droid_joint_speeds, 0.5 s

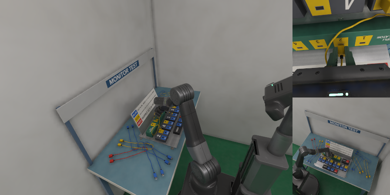R joints 39 37 81 27 42 -56, 524 -360 87, 49 0 -87, 0 100 0, 17. Torso joints 383. Base. Camera 67 501 920, 44 -73 -52, -89 -45 -13

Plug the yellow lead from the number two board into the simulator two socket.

[0.00, 0.03, 0.01, 0.02, -0.03, -0.03, 1.00, -0.001, 0.000, 0.000, 0.000]
